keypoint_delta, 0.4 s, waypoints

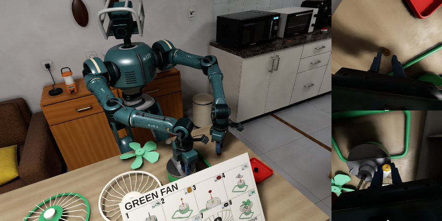R 24 665 622, 0 100 0, 48 0 -88, 21. L 197 713 789, 0 100 0, -49 0 -87, 29. Base. Camera 759, -4 52 85, 100 9 0

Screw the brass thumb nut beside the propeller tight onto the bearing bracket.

R501500499527500483472500518 L500500500 B500500500
